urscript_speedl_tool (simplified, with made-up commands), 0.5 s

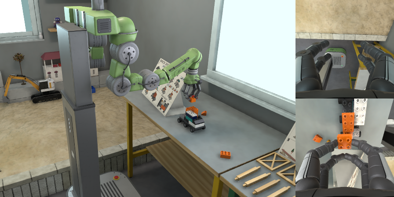R 268 641 1496, 0 100 0, -89 0 -46, 25, tips 18 -20 146, 18 21 146, -18 4 141, -18 -6 141. L -477 594 2122, 0 100 0, 86 0 51, 72, tips 18 44 147, 18 -44 146, -18 -43 147, -18 43 147. Base. Camera 798, 1 40 92, 100 -2 0

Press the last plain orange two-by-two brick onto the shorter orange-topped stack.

right: speedl(in_tool([0.003, -0.004, 0.003, 0.00, 0.00, 0.00]), a=5)
right: rq_move(235)
right: set_thumb([0.000, 0.000, 0.000])
right: set_index([0.000, 0.000, 0.000])
right: set_middle([0.000, 0.000, 0.000])
right: set_ring([0.000, 0.000, 0.000])
left: speedl(in_tool([-0.003, 0.004, -0.001, 0.00, 0.00, 0.00]), a=5)
left: rq_move(110)
left: set_thumb([0.000, 0.000, 0.000])
left: set_index([0.000, 0.000, 0.000])
left: set_middle([0.000, 0.000, 0.000])
left: set_ring([0.000, 0.000, 0.000])
set_base([-0.024, 0.022, 0.000])
